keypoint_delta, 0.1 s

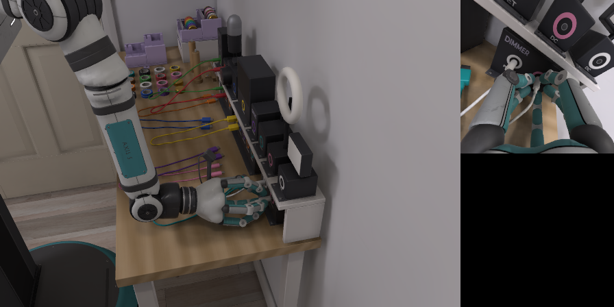R 50 627 659, 95 21 21, 15 30 -94, 24, tips 0 -20 147, 19 -6 147, 12 16 147, -11 16 147, -20 -6 147. Base. Camera 682, -1 60 80, 100 2 0

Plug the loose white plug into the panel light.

R503500501501506484497496514t500509495i487504493m492489493r508489493l513505493
